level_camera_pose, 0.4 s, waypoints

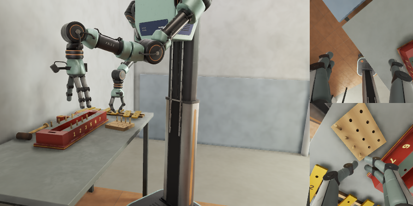R -244 367 1527, -4 100 -9, -87 -8 -49, 14, tips 0 -17 146, 12 15 147, -12 14 146. L -276 167 832, 0 100 0, -64 0 77, 126, tips 0 75 145, 12 -74 147, -12 -74 147. Base. Camera 1222, 0 20 98, 100 -2 0
R439592632496600491413492451014t500500500i500500500m500500500 L431542458500600500436500577126t500500500i500500500m500500500 B500500500

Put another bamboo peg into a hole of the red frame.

R439601631496600491413492451015i500501500
